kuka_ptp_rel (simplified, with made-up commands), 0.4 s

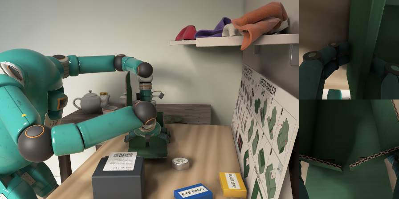R joints 63 58 -30 90 -72 72 -152, 540 -136 841, -1 77 -64, 100 3 2, 126, tips 0 -85 140, 12 75 146, -12 70 145. L joints 105 54 -74 97 -87 78 -21, 520 75 844, 1 -15 -99, 5 -99 16, 3, tips 0 16 144, 12 -4 145, -12 -4 144. Torso joints 395. Base. Camera 595 -1070 1192, -5 98 -21, 100 4 -4

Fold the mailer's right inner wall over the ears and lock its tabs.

R: PTP_REL {A1 0.04, A2 -0.02, A3 -0.03, A4 0.03, A5 -0.04, A6 -0.01, A7 0.07}
R: SET_thumb({thumb_x 0.0, thumb_y -1.6, thumb_z -0.6})
R: SET_index({index_x 0.0, index_y 4.8, index_z -1.7})
R: SET_middle({middle_x 0.0, middle_y 3.2, middle_z -0.4})
L: PTP_REL {A1 2.30, A2 -3.26, A3 -2.10, A4 -1.99, A5 -1.26, A6 4.03, A7 1.69}
L: GRIP(0.0)
